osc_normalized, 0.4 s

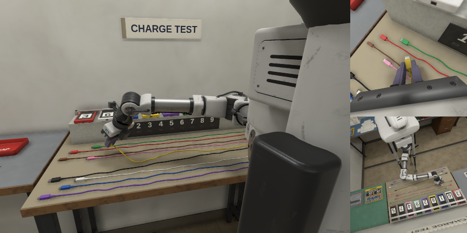R 806 239 49, 48 34 -81, 58 -81 0, 15. Base. Camera 54 271 410, 87 -36 -33, -38 -92 0

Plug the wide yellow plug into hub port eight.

[0.137, -0.539, 0.014, 0.004, 0.005, -0.651, 1.00, 0.000, 0.000, 0.000]
